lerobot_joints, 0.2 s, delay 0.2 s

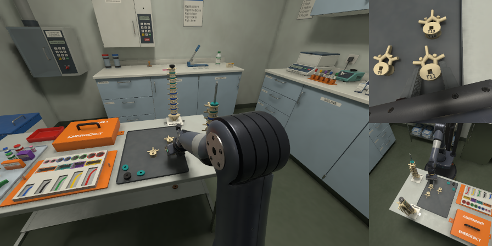R joints -5 23 98 23 22 -31, 579 75 22, 60 20 -77, 30 -95 -1, 37. Torso joints 232. Base. Head -12 32. Camera 28 134 540, 83 -18 -53, -21 -98 0
{"j1.pos": -4.6, "j2.pos": 22.8, "j3.pos": 98.4, "j4.pos": 23.4, "j5.pos": 21.7, "j6.pos": -31.5, "grip.pos": 34, "t1.pos": 232.2, "forward.pos": 0.0, "left.pos": 0.0, "turn_left.pos": 0.0, "pan.pos": -12.4, "tilt.pos": 32.0}

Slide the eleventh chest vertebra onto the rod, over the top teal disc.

{"j1.pos": -4.8, "j2.pos": 19.6, "j3.pos": 96.2, "j4.pos": 17.5, "j5.pos": 26.2, "j6.pos": -24.6, "grip.pos": 25, "t1.pos": 232.3, "forward.pos": 0.0, "left.pos": 0.0, "turn_left.pos": 0.0, "pan.pos": -12.4, "tilt.pos": 32.0}
